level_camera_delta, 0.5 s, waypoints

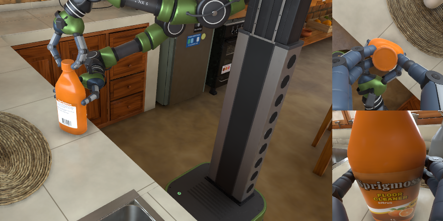R -262 529 864, -42 8 -91, -91 0 42, 90, tips 0 -53 145, 12 54 147, -12 54 146. L -267 410 866, -4 94 -33, -99 1 15, 29, tips 0 21 144, 12 -26 146, -12 -26 146. Camera 1556, 5 54 84, 100 -9 0

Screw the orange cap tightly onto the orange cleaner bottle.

R499500500500500499485t500538495i500469498m500469497 L503499500501580501485t500470484i500526490m500527491
